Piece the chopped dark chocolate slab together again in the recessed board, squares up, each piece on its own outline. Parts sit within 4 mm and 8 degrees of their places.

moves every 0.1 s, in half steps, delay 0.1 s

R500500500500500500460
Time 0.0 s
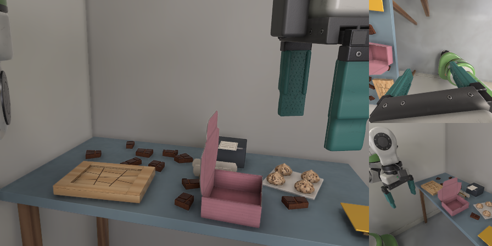C516 R534521319504600504508504400094e481488252

R504500510500500500460
R510500526500500498460
R523500554500500496500e539488529
R537504583500500492500e557480549
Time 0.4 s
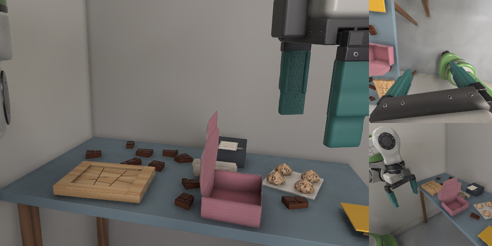C516 R536521323505600504508504400091e482488254

R548510605500500488465e569480563
R550518613500500486500e573488569
R550528613500502486500e573496573
R550540611500502486500e569504575
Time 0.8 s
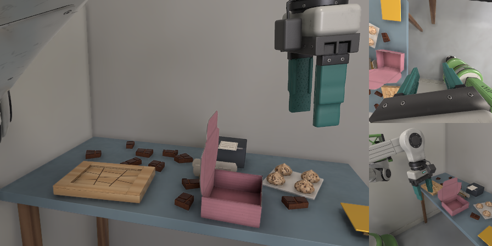C516 R545523344513599504508503400055e496484266

R546552607500500486500e565512573
R546560603502500486500e561522573
R544570597502500486500e557528573
R542576593500500484500
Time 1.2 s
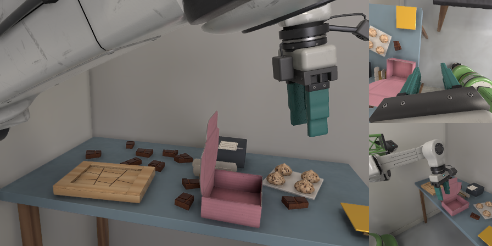C516 R555535366521598504507502400051e510486282

R540582589500500484500
R539586585502500486500
R537590581502500486500e539550571
R537592579500502486500e535552575
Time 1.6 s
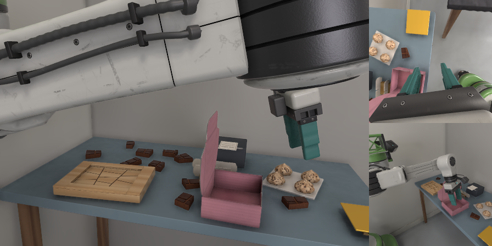C516 R563552385531595504508502400051e520495298

R535594579500500484500e531556577
R535594577500500486500e525560576
R535594577500500486500e519562578
R537592579502500486500
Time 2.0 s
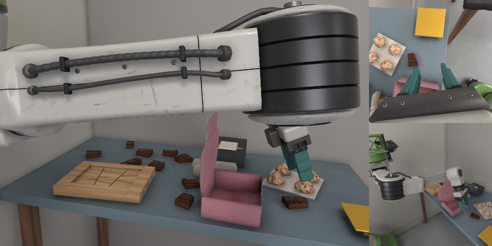C516 R570571401540592503507500400051e526506314

R535582577502500486500
R533568571500500488500
R525548558500500490500
R517526538
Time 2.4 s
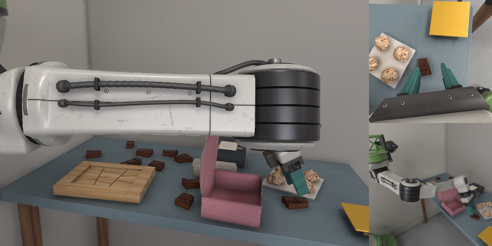C516 R577587417547588503507500400051e528518332

R510512520502500496500
R506504510
R502502504500500498500
hold
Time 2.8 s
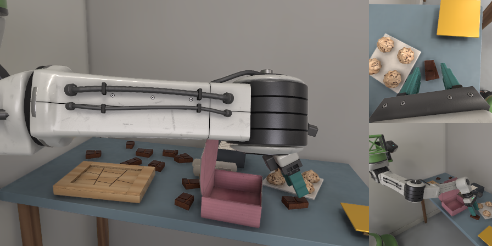C516 R579590421550587504507500400051e528522338

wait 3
R500500500
R502504500
R502508500
R502512500
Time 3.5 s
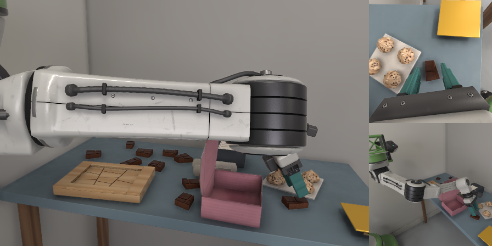C516 R579590422550587503507500400051e528522338

R502512502500498500500
R504510502
R504510500
R504510500
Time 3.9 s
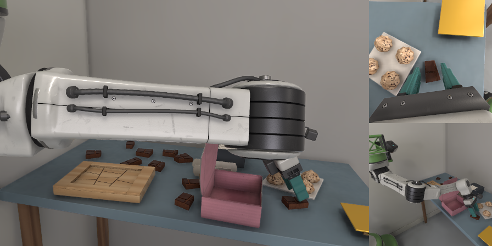C516 R580593422550587504508500400051e528524339

R504510500
R504510500
R502512500e498500500
R502512500
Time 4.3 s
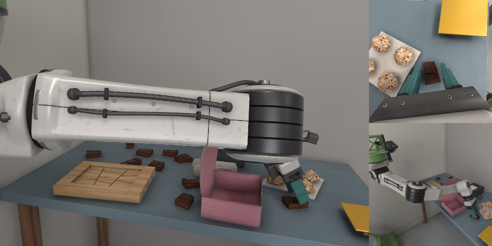C516 R580595422550587504508500400051e527525339

R504510500
R504510502
R502508502
R502508500
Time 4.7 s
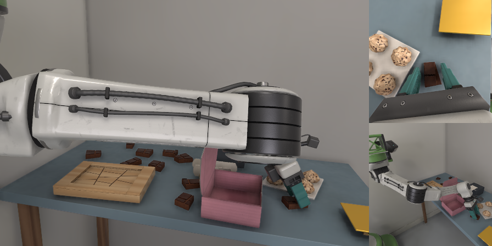C516 R581597422550587504508500400051e527526340

R502508498
R500508500
R500506500
R500506500
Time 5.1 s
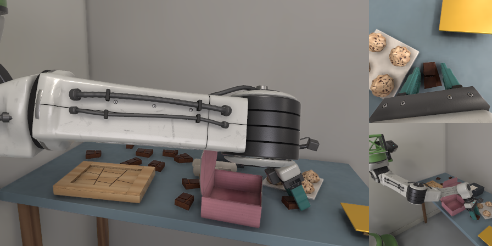C516 R581599422550587504508500400051e527527340

R500504500
R498506500
R498506500
R500500500
hold
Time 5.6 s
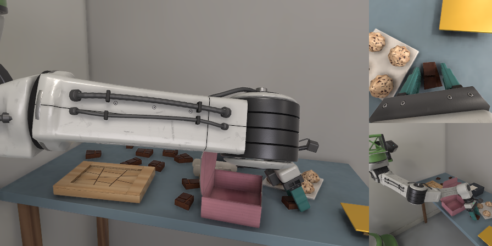C516 R581600422550586504508500400051e527528340

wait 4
R498490500
R498482498500498500480
R500482498
R500492498500500500500
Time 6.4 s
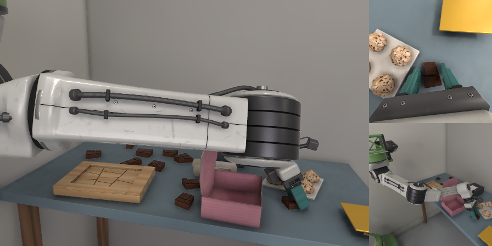C516 R581599422550587504508500400051e527527340

hold
hold
hold
R500496500
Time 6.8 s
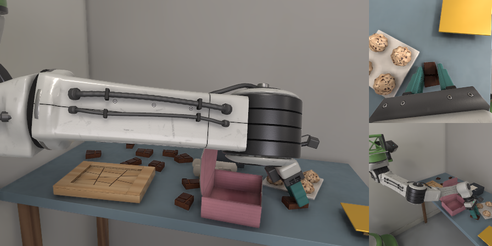C516 R581597422550587504508500400036e527526340

R500480500500502500494
R500458500502504502500
R498422500510518508500
R494394500518534514500e502450492
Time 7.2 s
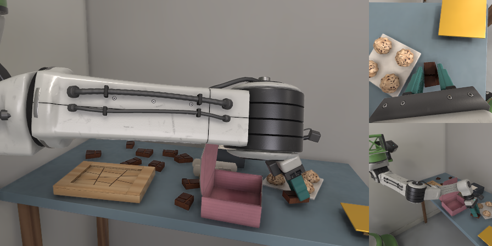C516 R581592422549587504506501400036e527524339

R490376500522546518500e500438496
R484372500522550520500e498440504
R476372502520552522500e494440508
R468374503520552522500e492438508
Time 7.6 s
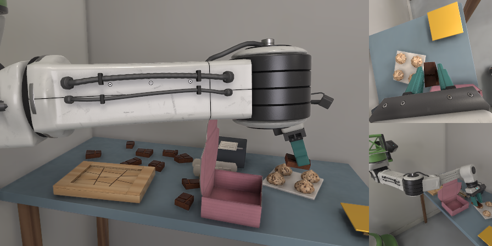C516 R578566422539592504472516405036e528513338

R456376505518552520500e490438510
R446380505516552520500e488440512
R428392507514554520500e488444514
R410404508512554522500e486446508
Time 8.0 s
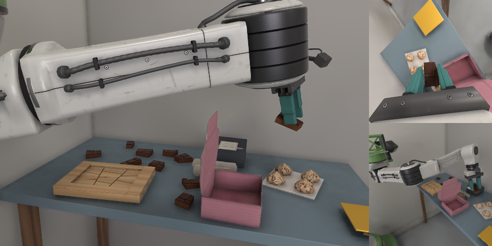C516 R569541423526596504437520425036e526500340

R392424512510554520500e488456508
R382444512508554520500e488462502
R372466512506554522500e490470502
R366480512504556522500e490474500
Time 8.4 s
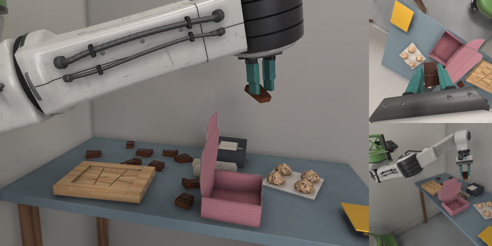C516 R546526425514599503411514457036e523490341

R364498514504556520500e494482504
R364510514502556520500e494486506
R366522512500556522500e494488508
R366530512498556522500e494490512
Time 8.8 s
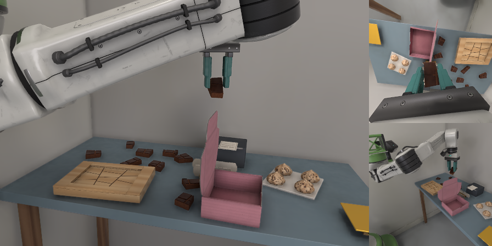C516 R518526427501600503400501496036e521486341

R368538512496556522500e494492518
R368544514494556522500e502516526
R370548514494556520500e507534534
R374554512492556520500e503528536
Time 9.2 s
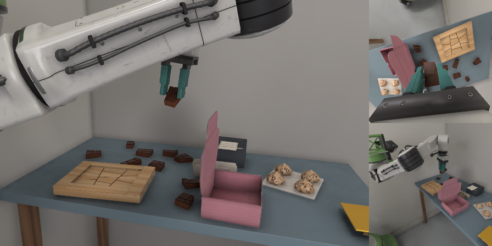C516 R491533429487599502408488536036e520485345

R376558512490554520500e497514536
R378562512488554520500e493508540
R382568512486554522500e493514544
R384572512484554522500e491518548
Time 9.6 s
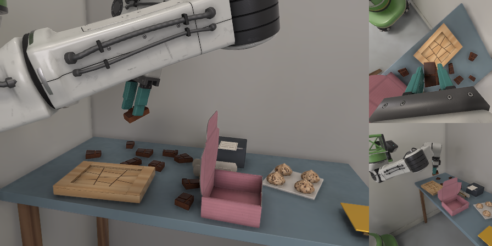C516 R465546431475597501431481570036e520488353

R388576510482554520500
R392582510482552518500
R402590510480552520500
R412598509478552520500e487544554
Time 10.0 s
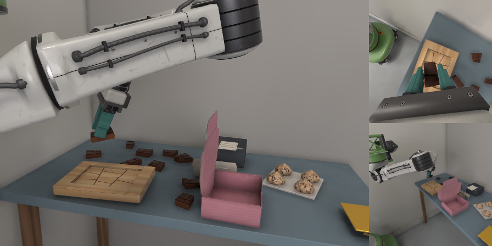C516 R442562433462593501465485592036e517492364

R434598507478546518500e491548544
R458592503482538514500e491538534
R484568500488528510500e496524516
R500542500492516506500e500512504
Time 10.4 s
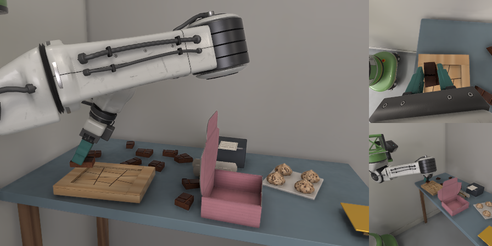C516 R431579434453588500494496600036e515501374

R506520500496508504500e502506498
Re502506498
R502502500500502500500
hold
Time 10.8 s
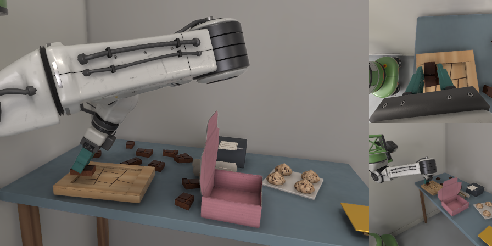C516 R431585434450587501502500600036e515503374

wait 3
R500500498
R502504494
R504506492
R504508494
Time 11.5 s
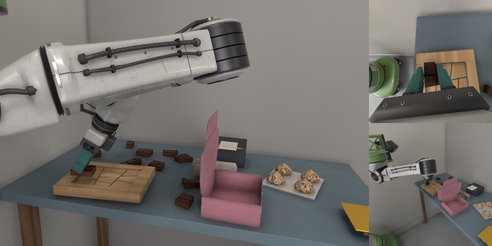C516 R431585434450587501502500600036e515504374

R502510496
R500510498
R502510500
R502508502
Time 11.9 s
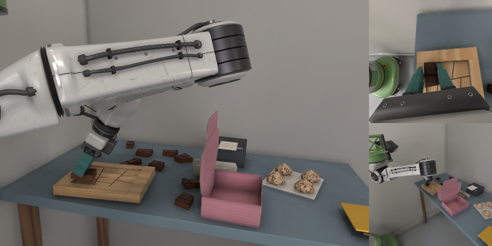C516 R432588433450587501502500600036e515505373

R502508502
R500508502
R500510500
R500508500
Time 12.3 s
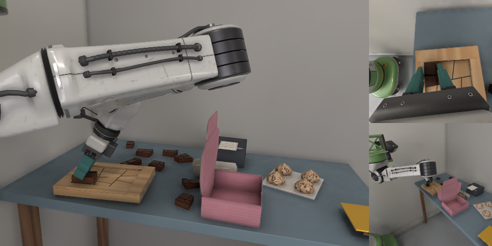C516 R432590433450587501502500600036e515506374

R498508498
R498506498
R498502498
hold
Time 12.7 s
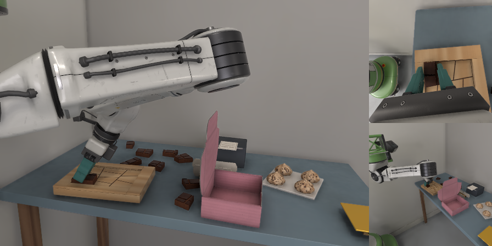C516 R432591433450587501502500600036e515507374

hold
R500500500500500500510
R500500500500500500506
hold
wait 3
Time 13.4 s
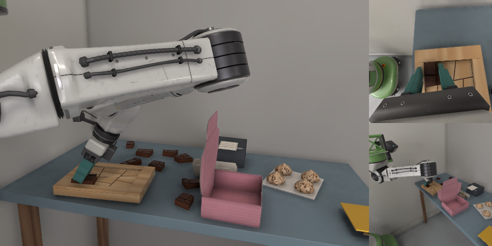C516 R432591433450587501502500600042e515507374

R500498500
R500488500
R502478498
R512474496
R528478494502494498514
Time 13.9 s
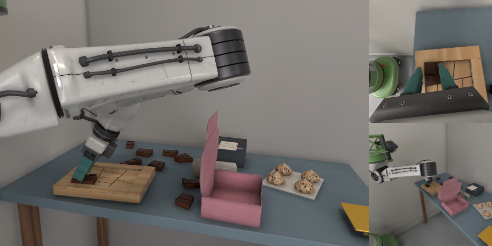C516 R432589433450587501502500600042e515506373

R548484489512472488500e508478478
R562490485520448478500e504470482
R568494483522434472500
R570498483519430470500
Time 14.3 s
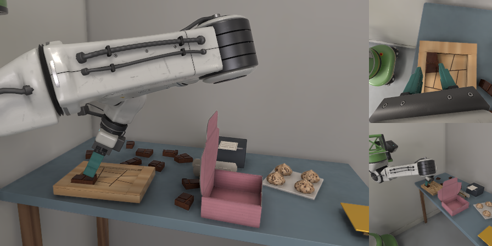C516 R441586431457590499483493598043e517502369

R570498483515426470500
R570498483510424472500e494470498
R572498483506424474500e492472500
R570500483502422474500e494476500
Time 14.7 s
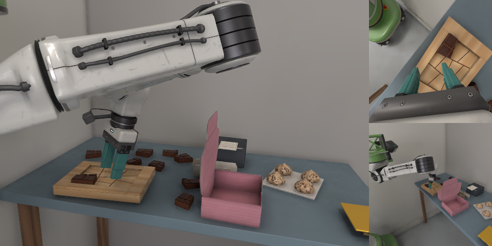C516 R454585428476597494440490579056e517497367

R570502483498422476500e494482502
R570502483494422476500e492484506
R570500483490424478500e492482504
R570500483486424480500e492482504
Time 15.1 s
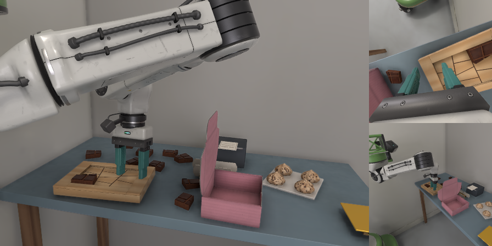C516 R471586424502599487404505528056e516493367

R570502485482424480500e498498504
R570502485478424480500e506518500
R570504483472426482500
R570504483468428485500
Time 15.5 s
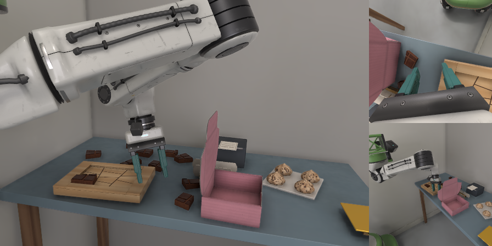C516 R485586421525595482406519472056e515493368

R568504485464428485500
R566506485460432485500e502518508
R560508485462440487500e504524506
R550510487466450491500
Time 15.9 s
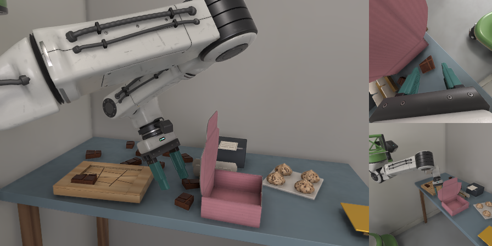C516 R500587418546586477435514425056e515494369

R534506491474466492500
R520504496484480496500
R510502498492492498500
R504502498498496498500
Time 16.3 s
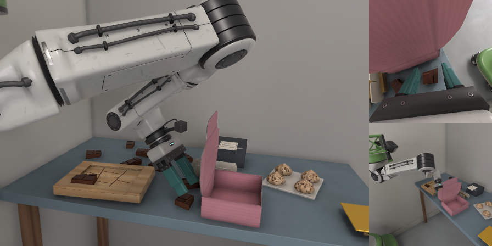C516 R508589416557578475458501409056e515496371

hold
R500500500500500500500
hold
hold
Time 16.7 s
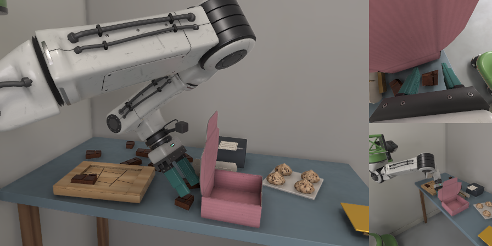C516 R508589416558578475459500409056e515496371

hold
R498506502500510500506
R498514504500520502500
R498520508500524502500
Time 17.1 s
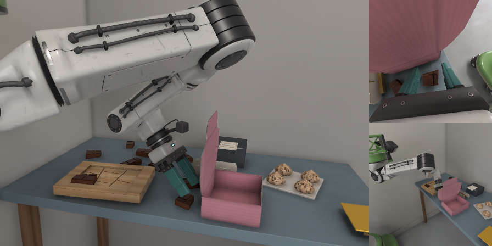C516 R508590416557578473457500410056e515497372

R498522506500524500500
R500520504500520500500
R502518500500512500500
R504514498500506500500
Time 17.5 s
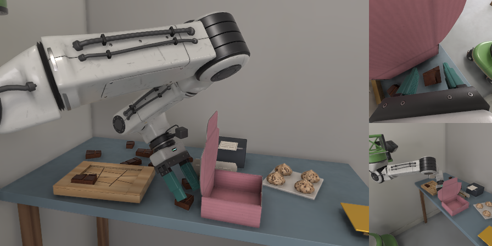C516 R508594417551578464443500418062e514502375

R504512498500504500500
R502508500
R502504498500500500481
hold
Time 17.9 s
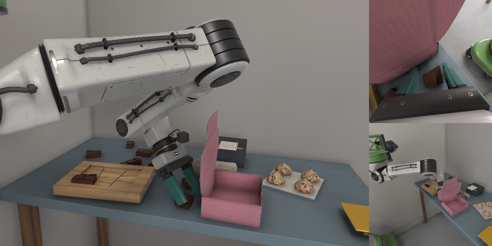C516 R509597417550578462440500420062e514505375

R500500498
hold
R500500500
hold
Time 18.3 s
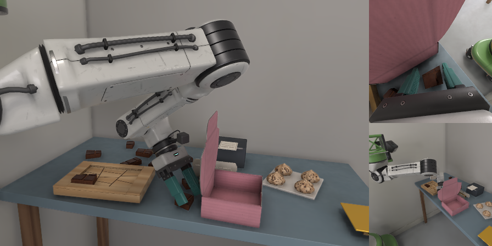C516 R509597417550578462440500420057e514505375

hold
hold
R500496500500500500494
R498480502500502500500
R492460504502508500500e496472498
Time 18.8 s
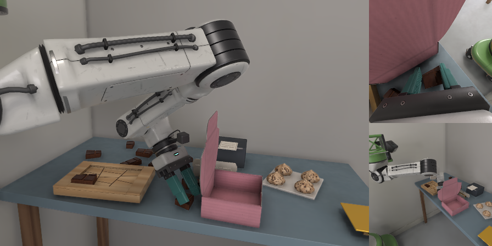C516 R509596417550578462440499420047e514505375

R468436519508532504500e488462506
R439424537514556508500e480464518
R409438558512574510500e469484543
R391462568508582510500e459506563
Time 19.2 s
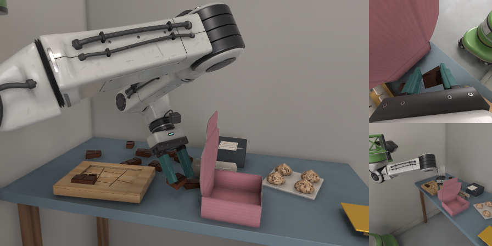C516 R500584422535582456420502440047e512498377

R383484574500584506500e449528577
R383498574494582504500e441536581
R391512570488574502500e437540575
R407516560486564500500
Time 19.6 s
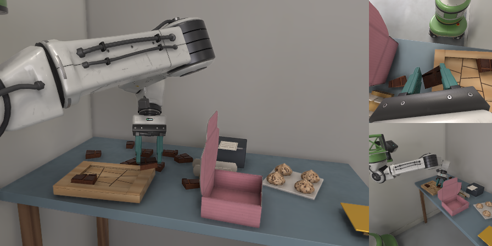C516 R476581437501583444400498495047e502502391

R437518539488546500500
R464514523492526500500
R486508510496512500500
R494504504
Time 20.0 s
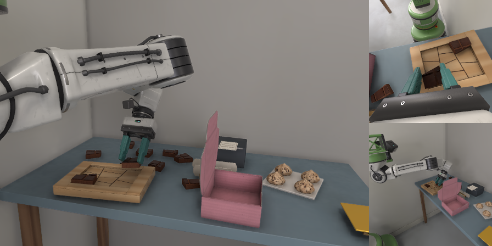C516 R464584445485578439403499524047e492510401

R498502500500502500500
hold
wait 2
R500498500
hold
